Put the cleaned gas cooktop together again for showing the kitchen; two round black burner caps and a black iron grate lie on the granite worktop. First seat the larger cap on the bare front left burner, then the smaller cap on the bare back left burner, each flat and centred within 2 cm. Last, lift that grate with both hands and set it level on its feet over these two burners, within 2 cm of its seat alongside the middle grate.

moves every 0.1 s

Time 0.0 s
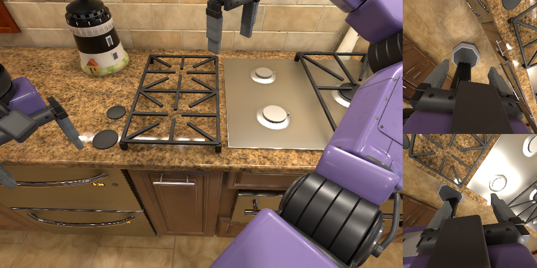C550 R516565368500600500573500569094e580546329 L437580299500600500573500569094e406529221

hold
R496502499500499500500
R489506499500498500500
R476513497500496500500
R461520496500493500500
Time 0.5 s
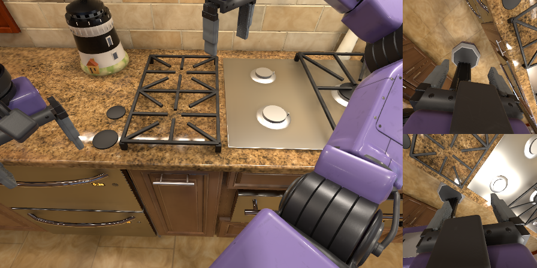C550 R513566368500600500571500570094e579547330 L437580299500600500573500569094e406529221

R449527495500491500500
R441531494500489500500
R437534493500489501500
R435534493500488501500
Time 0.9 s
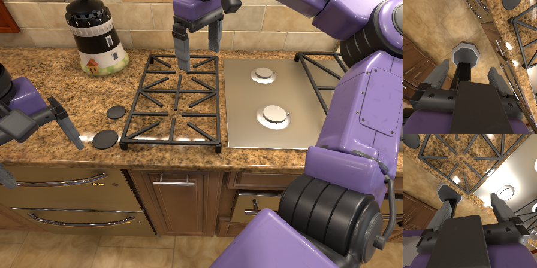C550 R496575366501600500564499577094e569546335 L437580299500600500573500569094e406529221

R435535493500488502500
R435535493500488502500
R434535492500488502500
R434535492500488501500
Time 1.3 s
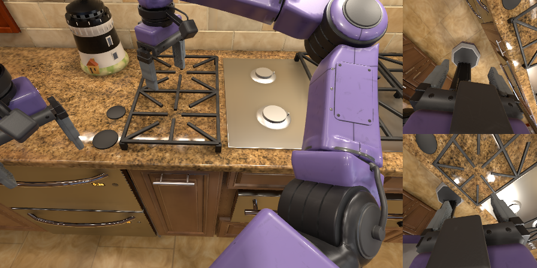C550 R476586364501600500553499585094e555545340 L437580299500600500573500569094e406529221

R434535492500488501500
R434535493500488501500
R435536493500488501500
R435535493500488501500
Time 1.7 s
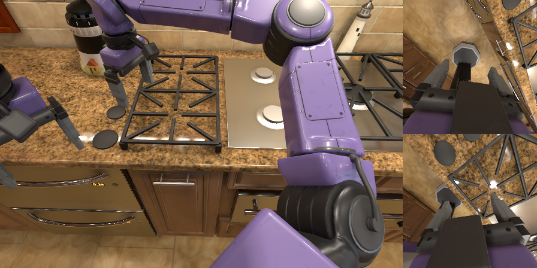C550 R456597362501600500542500591094e536547342 L437580299500600500573500569094e406529221

R436537493500488502500
R436538493501488502500
R442544493501488501500
R448550494501488501500
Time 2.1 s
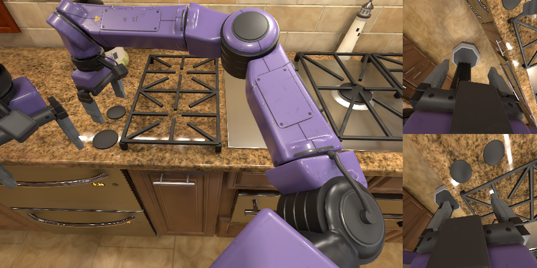C550 R438607360501600500531500595094e517552340 L437580299500600500573500569094e406529221

R460557496501490501500
R473561497500492501500
R485556499
R493546500
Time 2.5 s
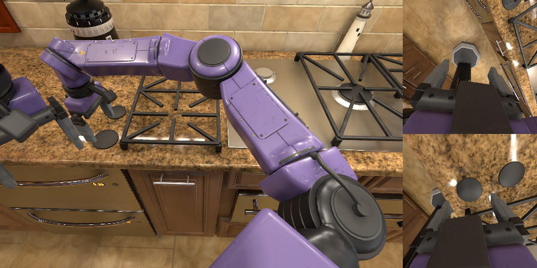C550 R426624359501600499521500598094e506562338 L437580299500600500573500569094e406529221

R498530500501499501500
R499517500
R500507500
hold
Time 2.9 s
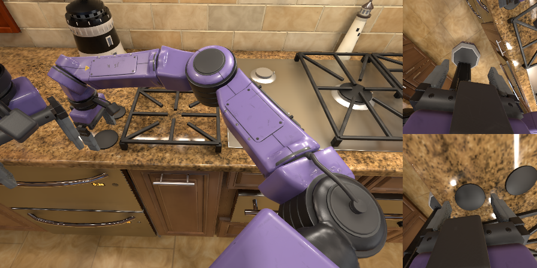C550 R425634358500600500520500598094e505566339 L437580299500600500573500569094e406529221

hold
hold
R500504500
R500509500
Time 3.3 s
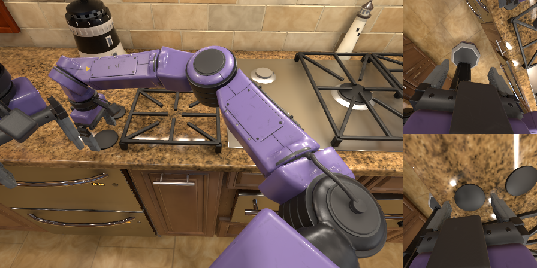C550 R425635359500600500520500598094e505567339 L437580299500600500573500569094e406529221

R500512500
R500512500
R500509500
R500505500
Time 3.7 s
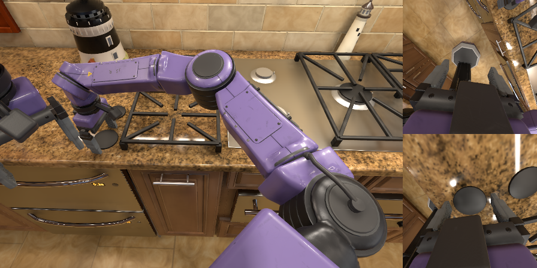C550 R425639359500600500520500598094e505568339 L437580299500600500573500569094e406529221

hold
R500500500500500500460
R500500500500500500460
R500500500500500500460
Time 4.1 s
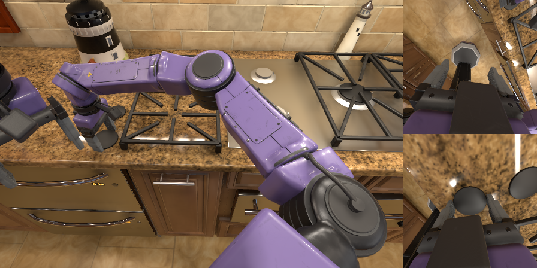C550 R425639359500600500520500598077e505569339 L437580299500600500573500569094e406529221

R500501500500500500490
R500501500500500500490
R500501500500500500490
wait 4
R500492500
R500481500
R502462500
R506448501500501500500
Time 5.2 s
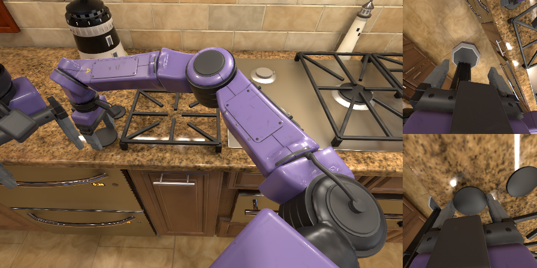C550 R425634358500600500520500598077e506566338 L437580299500600500573500569094e406529221

R521444503500503500500
R538450506500506500500
R555466509500508500500
R567481511500509500500
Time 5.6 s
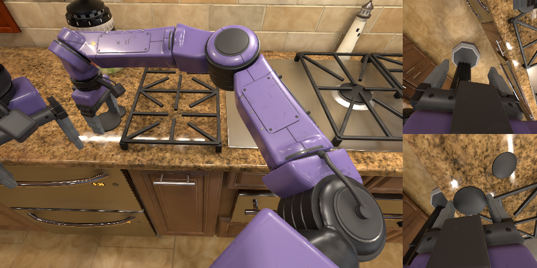C550 R434619361499600501525499597077e516557342 L437580299500600500573500569094e406529222

R573492512499509500500
R575497511499509499500
R575499511499509499500
R576500511499509499500
